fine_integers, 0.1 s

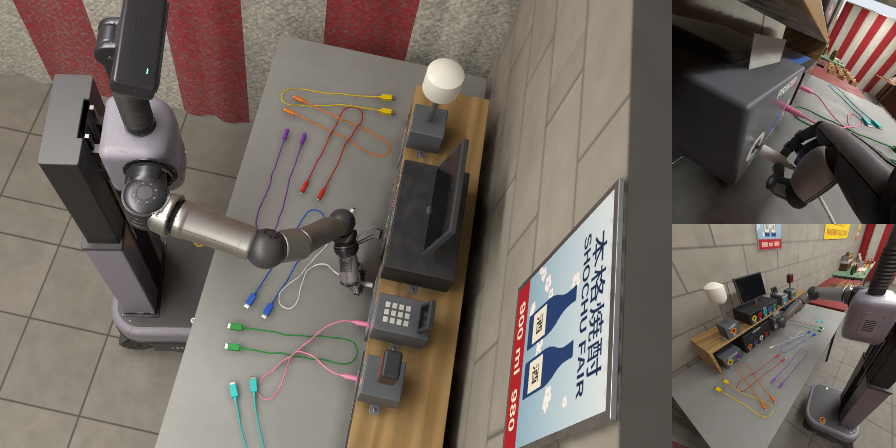R 586 -213 31, 45 -11 -89, -24 -97 0, 2, tips 14 28 90, 16 47 91, 5 38 52, -8 36 47. Base. Camera 386 -857 1816, 7 42 -91, 100 0 7
58619,-21296,3137,29754,-3605,7307,231,1445,2763,8993,1578,4742,9121,533,3765,5244,-819,3629,4701,0,0,0

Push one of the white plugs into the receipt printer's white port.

58884,-21281,3160,29751,-3605,7314,0,1743,4563,7944,1924,3094,7926,533,3765,5344,-817,3597,4692,0,1,-2
